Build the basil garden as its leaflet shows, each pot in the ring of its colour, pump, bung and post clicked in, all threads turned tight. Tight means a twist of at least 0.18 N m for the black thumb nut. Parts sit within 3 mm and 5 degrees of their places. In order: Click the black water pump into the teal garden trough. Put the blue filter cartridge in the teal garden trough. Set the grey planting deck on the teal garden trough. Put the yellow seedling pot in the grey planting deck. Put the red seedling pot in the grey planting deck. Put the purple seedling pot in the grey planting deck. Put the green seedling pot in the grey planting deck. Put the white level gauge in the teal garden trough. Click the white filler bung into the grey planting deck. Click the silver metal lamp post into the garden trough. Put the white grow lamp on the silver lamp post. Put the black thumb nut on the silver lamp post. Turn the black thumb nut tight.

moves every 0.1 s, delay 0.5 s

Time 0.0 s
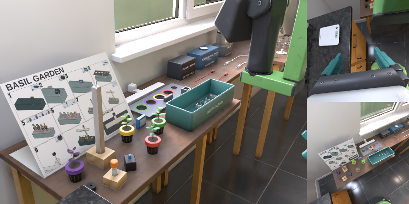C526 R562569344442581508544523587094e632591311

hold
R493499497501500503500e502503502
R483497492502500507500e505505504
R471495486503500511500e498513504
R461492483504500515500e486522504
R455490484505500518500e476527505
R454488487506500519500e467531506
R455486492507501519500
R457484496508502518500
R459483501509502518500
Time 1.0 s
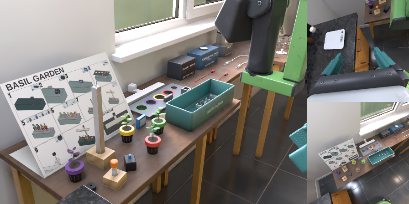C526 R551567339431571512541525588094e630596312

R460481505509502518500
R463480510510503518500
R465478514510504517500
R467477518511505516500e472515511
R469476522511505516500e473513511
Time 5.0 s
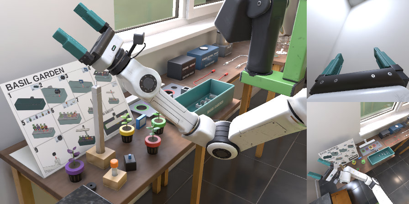C526 R455537424423436490520462591094e561627446

R514516533495495482500
R515515528495496482500
R515515524494498481500
R515515519495500481500
R514515515495501481500
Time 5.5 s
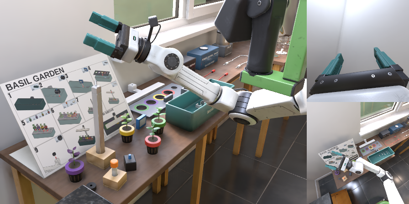C526 R461545443411459483496468595094e580614468

R514514510496502481500
R514513506496503481500
R514513501497505481500
R514513497497506481500
R514512494497507481500
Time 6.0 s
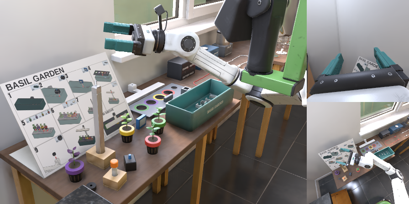C526 R469554456402489481484481597094e596603478

R514511491498508482500
R514511489498509482500
R513512488498509482500
R513513487498509483500
R514515487498509483500
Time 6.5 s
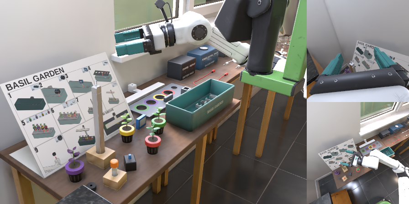C526 R477562457404525490488494599094e604584485

R514518488497509482500
R513520487497509482500
R513523488497509482500
R513526488497509483500
R513529489497510483500
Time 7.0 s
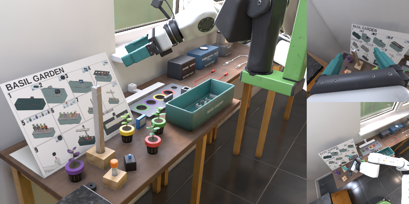C526 R484569451415553504504499600094e601566488

R512533489497510484500
R509532491497508486500
R507527494498506490500
R505517496499503494500
R502507498499501497500
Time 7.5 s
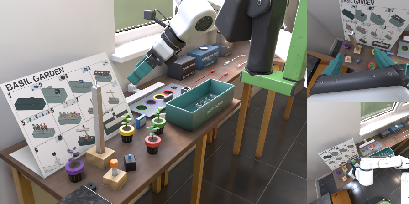C526 R491582445438577513521501598094e591555487

hold
R500500500
hold
B500499500
B502494503
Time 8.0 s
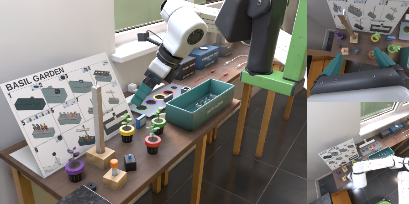C526 R495593442452586515530500595094e585555486

B504486508
B507477512
B510469517
B513461522
B516453525
B517447529
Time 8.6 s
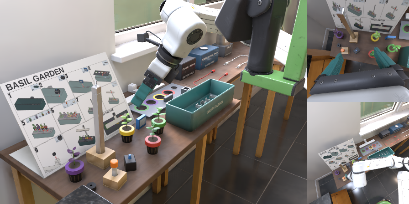C526 R495593442452587515530500596094e584555488

B519443532
B521439533
B521437534
B521437535
B521437534
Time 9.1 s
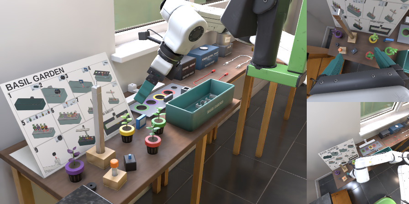C526 R496593449451587511522500598094e581555503

B520439533
B519443531
B517448528
B515454525
B513461521
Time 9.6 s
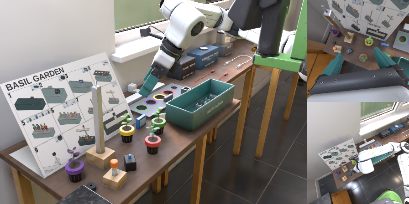C526 R497593459450587504509500600094e574555524

B510469517
B507478512
B504487507
hold
hold
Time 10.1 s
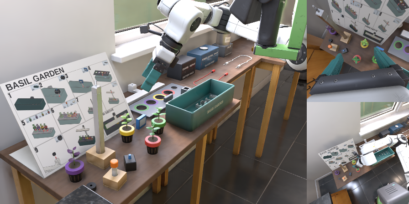C526 R496593468450587499498500600094e567555540

hold
hold
hold
R498506491
R496515481500499499472
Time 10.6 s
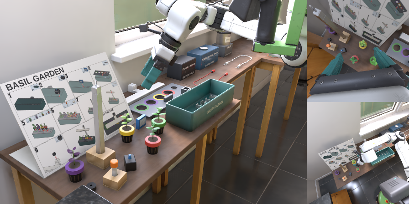C526 R496593471450587497495500600094e565555544

R494526472501496496500
R494534468501494494500
R493540465501493494500
R493541465501493494500
R494542465500493494500
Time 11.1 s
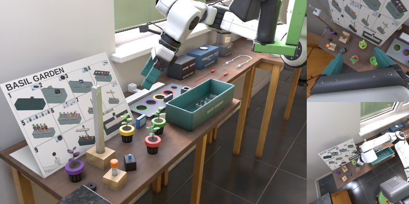C526 R496595468450587497495500600094e561556541

R494542467500493494500
R494543472501495495500
R494541477501497497500
R494534486500498499500
R494524494
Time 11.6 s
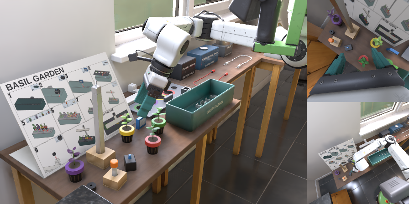C526 R492615451460592494484499599071e547566529

R497512499
R499504499
R500500500
hold
hold
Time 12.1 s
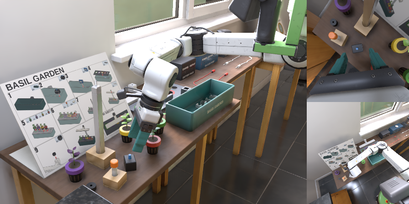C526 R489635439467594492477500597066e541576519

hold
hold
R500499501
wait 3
R498507499
R496514498500499500500
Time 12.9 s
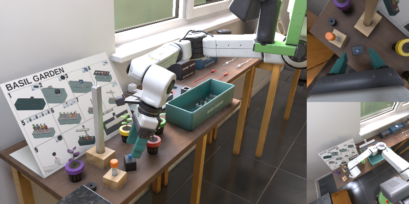C526 R488637439467594492477500597066e541577519

R495518498
R494517498
R494516498
R495514499
R497508500
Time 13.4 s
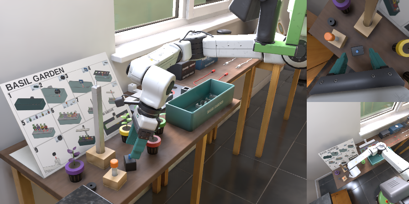C526 R487640439467594492476500597066e541578519

hold
hold
R500499499500500500465
hold
hold
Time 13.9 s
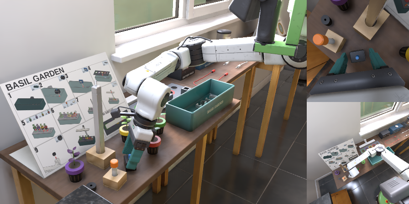C526 R484648438467594492476500597066e540582517

hold
hold
hold
hold
hold
hold
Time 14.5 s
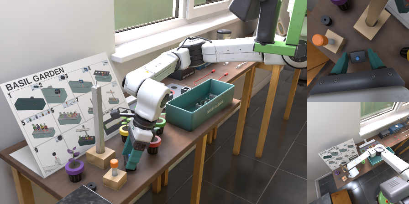C526 R484648438467594492476500597051e540582517

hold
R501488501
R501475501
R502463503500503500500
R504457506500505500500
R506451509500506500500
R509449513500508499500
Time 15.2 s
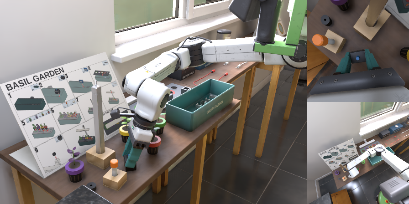C526 R484648438467594492476500597043e540582517

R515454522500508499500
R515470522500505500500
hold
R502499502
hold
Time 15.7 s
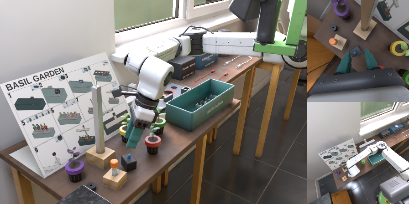C526 R486629440466594494482500598037e540572520

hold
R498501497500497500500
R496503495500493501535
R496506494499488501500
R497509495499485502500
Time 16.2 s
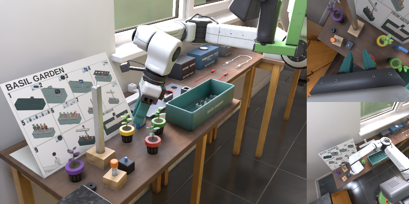C526 R491616448466594496489500599031e544564526

R498510495499484502500
R498511495499483502500
R498512496499483502500
R498513496499483502500
R499514496499483501500
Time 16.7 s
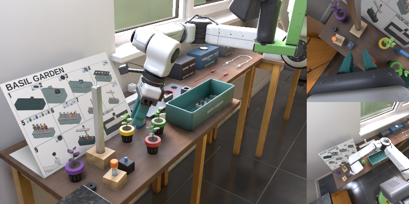C526 R490617446466594491477501597031e545567526

R499513496499483501500
R499511496499483502500
R499511496499483502500
R497514494499484502500
R494518491499486501500
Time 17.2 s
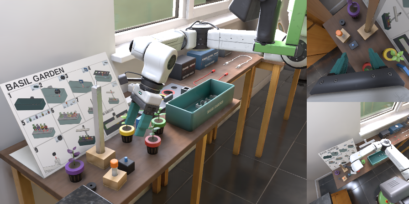C526 R488624443467592479448501585066e547573528

R494519490499491501500
R495517492
R497510496
hold
R500500500
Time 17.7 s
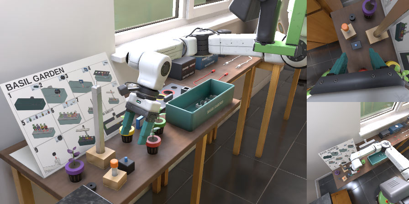C526 R487631441472591469425500566066e548579528

hold
hold
hold
hold
R500499499
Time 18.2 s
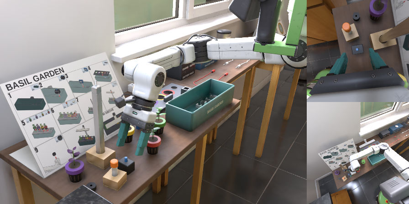C526 R485637438474591467421500562066e547582526

hold
hold
R500500500
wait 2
R498507497
R496514494500499499500
R495518493
R496517494
R496516494
R496513494
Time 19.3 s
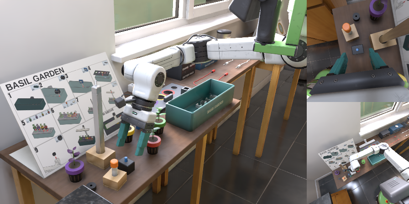C526 R485638437474590467421500562066e547583525

R498508497
hold
hold
R500499500500500500465
hold
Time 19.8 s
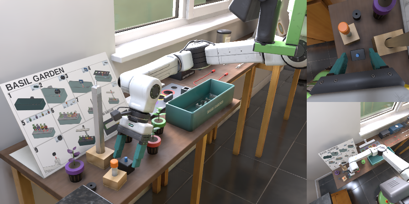C526 R482647434475591466421501561066e545587521

hold
hold
hold
hold
hold
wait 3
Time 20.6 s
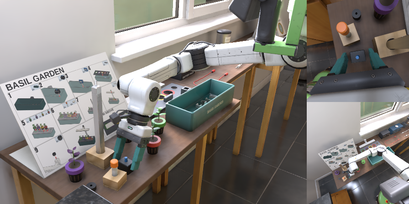C526 R482648434475591466421501561059e545588521

R500489500
R501476501500501500500
R502465503500504500500
R503458505500507500500
R505452509500510500500
R507449513500512500500
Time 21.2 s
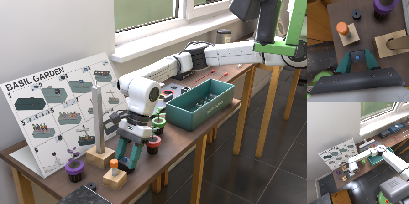C526 R482647434475591467421501561043e545587521

R513454520500513500500e511474518
R519462528500512500500e518480522
R524472535500512500500
R527480539500513500500
R528486541500515499500
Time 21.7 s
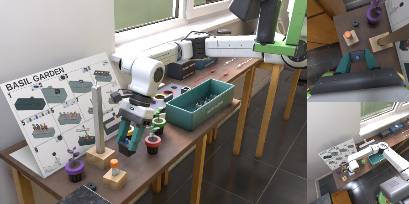C526 R484629436471591469427500568043e544577524

R528490541500517499500
R529493543501517500500
R530495545501517500500
R532497546500516499500
R532498545500515499500
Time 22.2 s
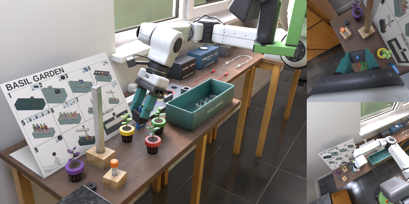C526 R495610454464590477447500585043e559565540

R532498545500515500500
R532499545500515500500
R532501546500514499500
R532502546500514499500e560506508
R532503545500515500500e561508504
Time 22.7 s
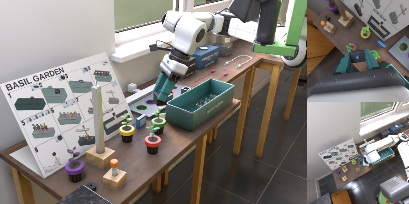C526 R511607477459591489475500597043e583562553

R532504545500516500500e559508499
R533505545501517499500
R532506546501518499500
R532508545500515500500
R532510544500512500500
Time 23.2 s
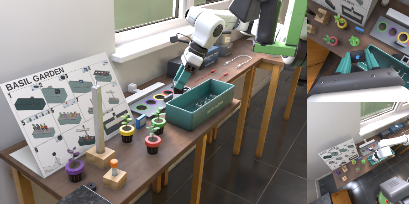C526 R528608501458591500502501600043e615565558

R532513543500511500500
R531517542500511500500
R529522541501512500500
R529525539501512500500
R528528538500513500500
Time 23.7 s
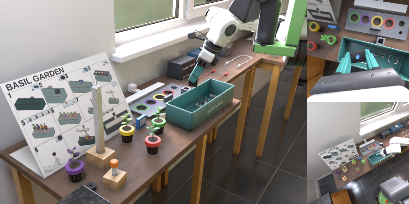C526 R545611525460591512531500595043e645569553

R527529537500513500500
R522529531500512499500
R517527523500509499500
R510524513501505500500
R505521506
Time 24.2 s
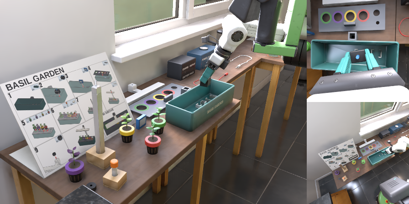C526 R561623547463591521550500587043e666577542

R502512501
hold
hold
hold
hold
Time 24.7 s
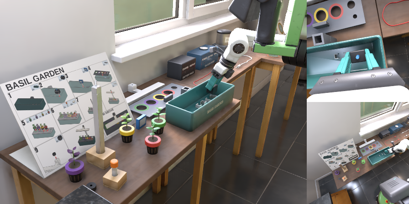C526 R570637560467591527563500578043e671585536

hold
R500500500
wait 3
R501504500
R502509501
R502510501
R501509501
R500508501
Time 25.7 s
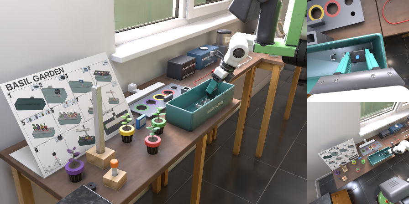C526 R570639560467591527563500578043e672586535

R500507500
hold
R500501500500500500500
hold
hold
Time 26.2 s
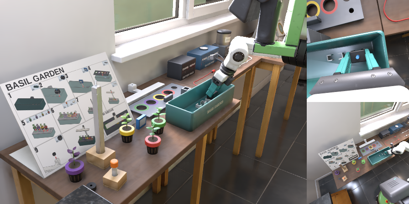C526 R571644560468591527563500578043e672588534

R500504500
R500508500
R500510500
R500512500
R500512500
hold
R500508500
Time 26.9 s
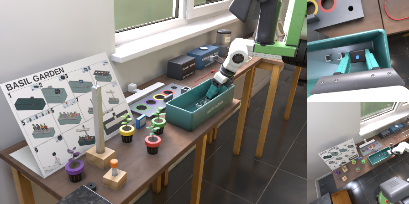C526 R571645560467591527563500578043e672589534

R500504500
R500501500
R500498500
hold
hold
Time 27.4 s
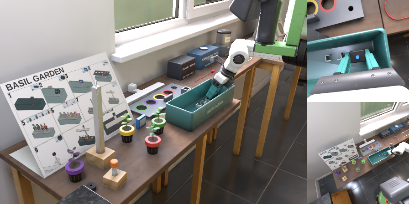C526 R571646560467590527563500578043e672589533

hold
hold
hold
R500499500500500500500
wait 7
R500500500500500500515
hold
hold
hold
hold
hold
R500497499
R501486499500500499500
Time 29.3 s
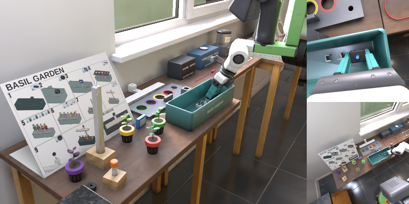C526 R571646560467590527563500578043e672589534

R501475498
R497470495500496500500
R490470491499492501500
R482473487499487501500
R475476483500483501500
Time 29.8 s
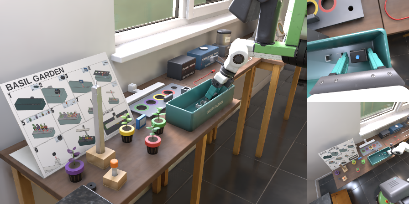C526 R571645560467590527563500578058e672589534

R472478481500482501500
R470479480500481501469
R467482479500481501500
R466485477499481502500
R468489478499481502500
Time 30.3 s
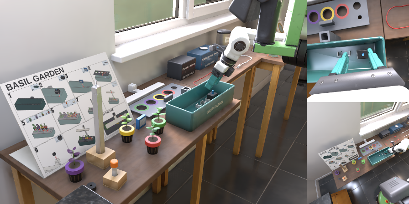C526 R566630555463591521552501586058e669579539

R471492480500482502500
R472495481500482501500
R471497479500481501500
R470498479500481502500
R469498478499481502500
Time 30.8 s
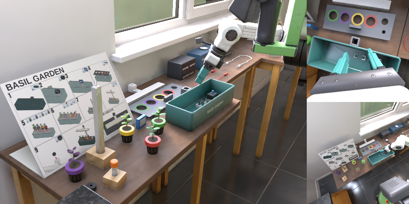C526 R551621545457590508523502597052e658575547

R470499478499481501500
R470501478500481501500
R472503480500482501500
R473504480500482502500
R472505479500481502500
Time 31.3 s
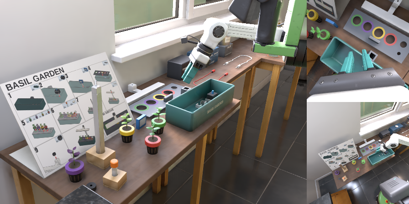C526 R535618534455589493488502599027e642576553

R469508478500481501500
R468511477499481501500
R469514478499482502500
R472517479500482502500
R475519481500482501500
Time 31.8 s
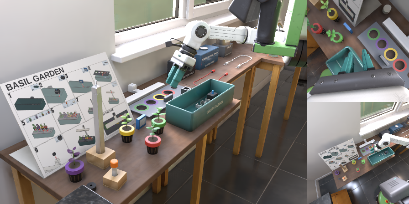C526 R518619522459588476452502588027e620579557

R479518483500484501500
R482518485500487501500
R486518487500493501500
R490516490
R495509494
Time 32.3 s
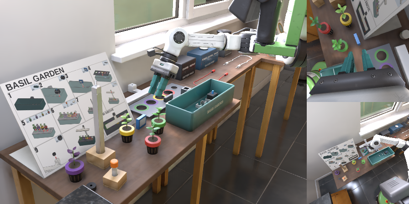C526 R502627511468587462425501566027e598585554

R498503498
hold
hold
hold
R499506498
